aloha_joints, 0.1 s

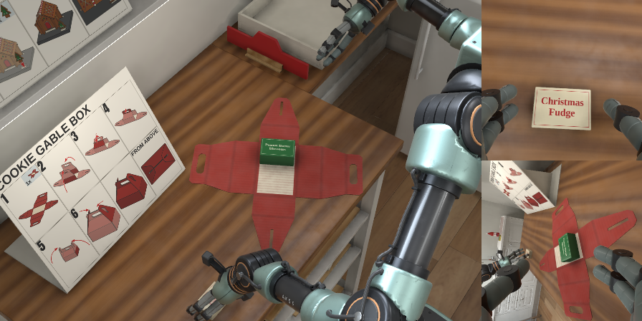R joints 23 11 74 70 -88 78, 569 -124 1066, 14 85 -50, 27 -52 -81, 69, tips 0 -44 146, 12 42 146, -12 42 146. L joints -37 56 103 33 -33 120, 371 485 921, 50 5 -87, 10 -99 0, 93, tips 0 54 145, 12 -56 147, -12 -56 147. Torso joints 906. Base. Camera -205 1026 2280, 44 -48 -76, -74 -67 0
[-0.641, 0.984, 1.791, 0.578, -0.580, 2.089, 0.74, 0.000, 0.054, 0.145, 0.012, -0.056, 0.147, -0.012, -0.056, 0.147, 0.398, 0.199, 1.285, 1.219, -1.540, 1.370, 0.55, 0.000, -0.044, 0.146, 0.012, 0.042, 0.146, -0.012, 0.042, 0.146, 0.906, 0.000, 0.000, 0.000]

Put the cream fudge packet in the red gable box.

[-0.601, 0.903, 1.741, 0.586, -0.585, 1.990, 0.70, 0.000, 0.053, 0.145, 0.012, -0.051, 0.147, -0.012, -0.052, 0.147, 0.398, 0.199, 1.283, 1.219, -1.540, 1.369, 0.55, 0.000, -0.044, 0.146, 0.012, 0.043, 0.146, -0.012, 0.043, 0.146, 0.906, 0.000, 0.000, 0.000]
